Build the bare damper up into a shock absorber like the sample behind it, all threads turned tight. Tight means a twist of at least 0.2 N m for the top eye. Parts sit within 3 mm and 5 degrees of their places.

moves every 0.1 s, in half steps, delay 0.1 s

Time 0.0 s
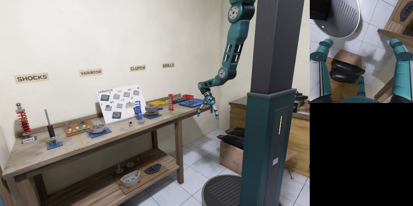C515 R601612545500600500457500590148t500416653i573542653m427542653e616527505

hold
R500498503501496501500t500506500i495497500m505497500
R500496506504488501500t500512500i490494500m510494500
R500492508507478501500t500511500i490494500m510494500
R499488510510470501500t500509500i491495500m509495500
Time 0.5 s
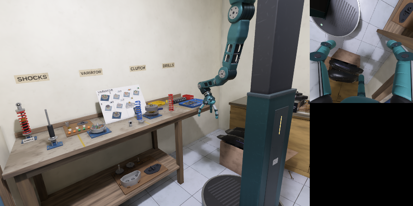C515 R601611546499600503450497586130t500427653i564537653m437537653e616528504

R501482514511466502500t500506500i491495500m509495500
R501478517511464502500t500505500i491495500m509495500
R499474518511462500500t500505500i491495500m509495500
R499472521510462498500t500507500i491495500m509495500
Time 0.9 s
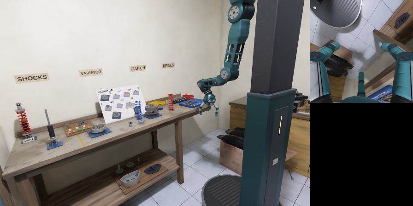C515 R601607549496600509432491573112t500433653i554531653m446531653e617528500

R498468523510462498500t500508500i491495500m509495500
R498462526510464498500t500508500i490494500m510494500
R498458528510464495500t500508500i490494500m510494500
R500454530508464494500t500508500i490494500m510494500
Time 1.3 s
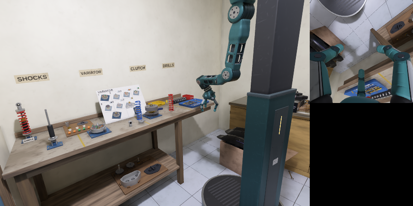C515 R601600554495599515415488551088t500443653i543525653m457525653e618529497

R498450531505462494500t500508500i489494500m511494500
R497448533505462494500t500509500i489494500m511494500
R496444537504462493500t500512500i489494500m511494500
R496440540504462493500t500512500i495497500m505497500
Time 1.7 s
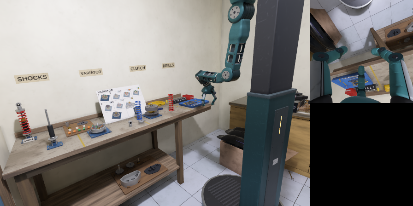C515 R600590561494598517404490526062t500453653i531518653m469518653e618529497

R496436543503462491500t500513499i496498499m504498499
R496434545501464493500t500502499i497498499m503498499
R493430548500464492500t500509497i486492495m514492495
R493430551498462493500t500503500i499500500m501500500
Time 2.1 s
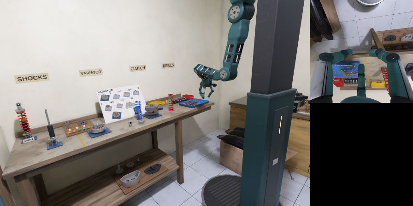C515 R599576570495598517400495499046t500465652i525515652m475514652e616528501

R494428554497462492500
R495428555497462492500t500502501
R494428557495462493500t500506498i492495497m508495497
R492428558495462493500t500502500i501501500m499501500
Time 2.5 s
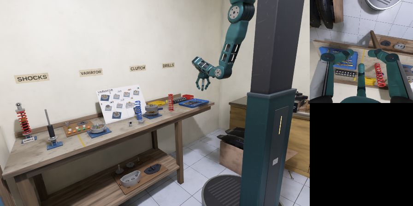C515 R598561581496599514404500472041t500470652i524514652m476514652e611525511

R491428563494462492500
R491430565493462493500
R491432568493464496500
R491436568493464496500
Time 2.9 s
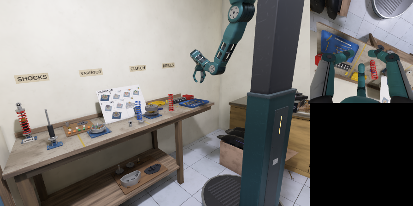C515 R596546594498600508415502447040t500471652i525514652m476514652e607519524

R491438571494462495500
R491438571493462496500
R490442573494462497500
R490444575496462499500
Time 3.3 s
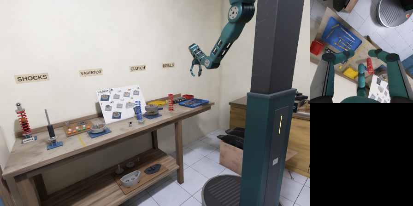C515 R594533609500600502432501426041t500471652i525514652m475514652e603509539

R490448578497462500500
R492448580497462500500
R494452574500464500500
R494456565501468501500
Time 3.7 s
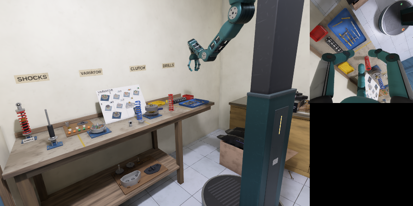C515 R593523625501600498455499411041t500471652i525514652m475514652e602495552

R495466553501474501500
R496474537504482501500
R498486520504490501500
R500494508
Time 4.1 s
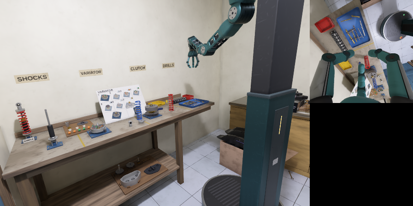C515 R592516635500600500471500404041t500471652i525514652m475514652e603484560

hold
R500500500500500500500
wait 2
B503500501
B512500505
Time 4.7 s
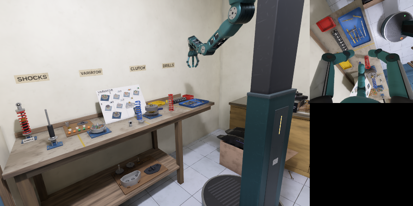C515 R592516636500600500471500404041t500471652i525514652m475514652e603484560

B525500510
B538501516
B549501520
R490508510 B557501523
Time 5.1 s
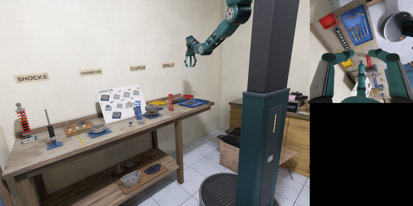C515 R582515643500600501475501403041t500471652i525514652m475514652e593484571

B563501524
B566502527
B567502528
B566502526
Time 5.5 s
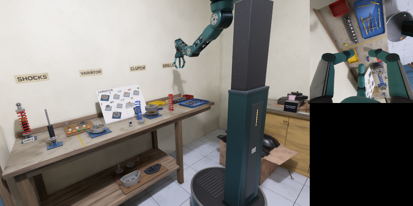C515 R559516661500600500481500402041t500471652i525514652m475514652e578484587

B561501523
B554501521
B545501518
R506496495 B535501515
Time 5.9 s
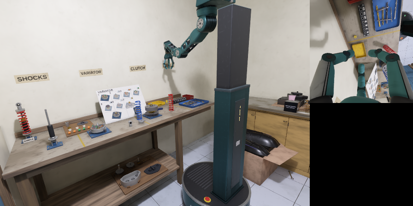C515 R531516680500600500488500401041t500471652i525514652m475514652e554484608

B522500508
B509500503
hold
hold
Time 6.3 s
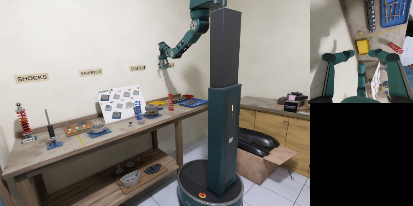C515 R523516685500600500491500400041t500471652i525514652m475514652e549484613

R503498498 B501500500
R498510501e500508500
R495522504e500518500
R497530502e500528500
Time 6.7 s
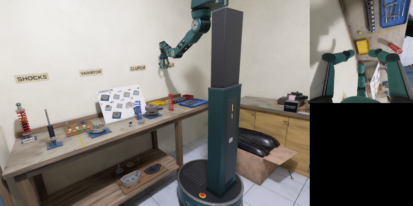C515 R524517684500600500490500400041t500471652i525514652m475514652e550486612

R500534500e498534501
R503540498e500542500
R503548498e500546500
R500552500e500546497
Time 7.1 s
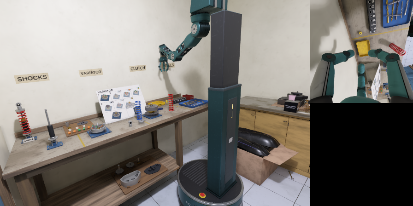C515 R524524684500600500491500400041t500471652i525514652m475514652e549491613

R498548501e500544497
R498542501e500542500
R500540500e498542501
R502542499e498542501
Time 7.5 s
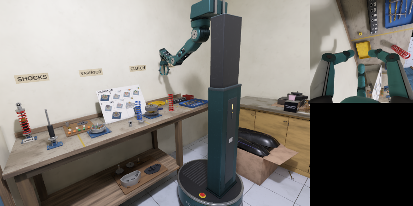C515 R524535685500600500491500400041t500471652i525514652m475514652e550503612

R502540499e500542500
R500542500e500542500
R498542501e500542500
R498544501e500542500
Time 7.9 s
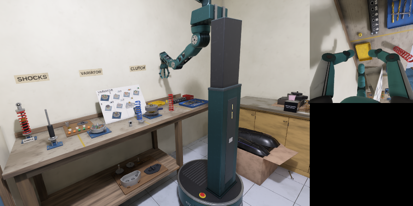C515 R524542684500600500491500400041t500471652i525514652m475514652e550509612

R500542500e500542500
R500540497e500542500
R500540497e500542500
R500540500e498540501
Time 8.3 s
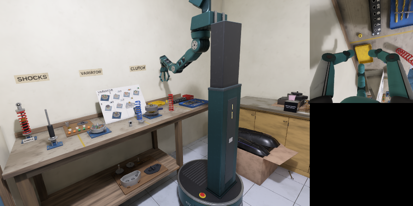C515 R524552684500600500490500400041t500471652i525514652m475514652e550520612

R498542501e500540500
R500540500e500540500
R500540500e500540500
R500536500e498540501
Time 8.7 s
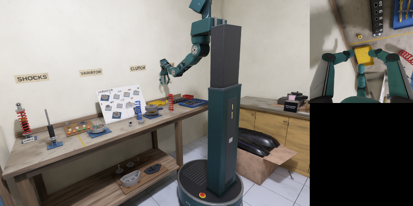C515 R524560684500600500491500400041t500471652i525514652m475514652e550527612

R500542500e498542501
R500542500e500542500
R500542500e500542500
R500542500e500542500
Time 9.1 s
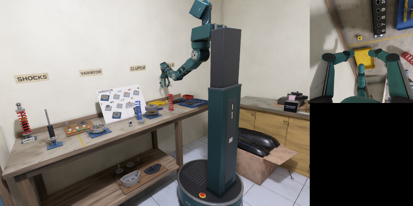C515 R524569684500600500491500400041t500471652i525514652m475514652e550537612

R500542500e500542500
R500542500e500542500
R500540500e500542500
R500538500e498540501
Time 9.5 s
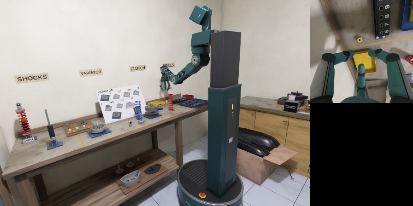C515 R524578684500600500491500400041t500471652i525514652m475514652e550546612

R500530500e500536503
R500520500e500526503
R500508500
hold
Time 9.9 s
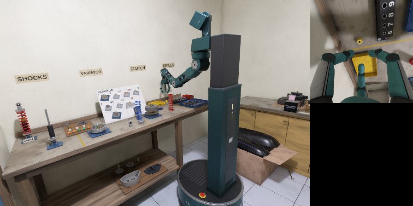C515 R524583684500600500491500400041t500471652i525514652m475514652e549551613

hold
hold
hold
R501526502t500502500i498499500m502499500
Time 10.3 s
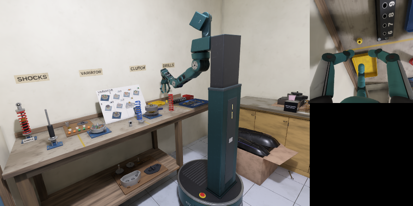C515 R524583684500600500491500400041t500471652i525514652m475514652e549552613

R504552505t500503499i496498499m504498499
R508582511t500513495i484491493m516491493
R512596516500500500500t500500501i500500501m500500501
R511598515t500507498i490495496m510495496
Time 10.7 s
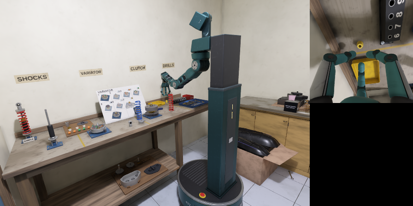C515 R525595686500600500491500400023t500479649i516509649m484509649e551554612

R506582508t500495503i506504504m493504504
R501560502m495503502
R500540500
R500520500i503502501
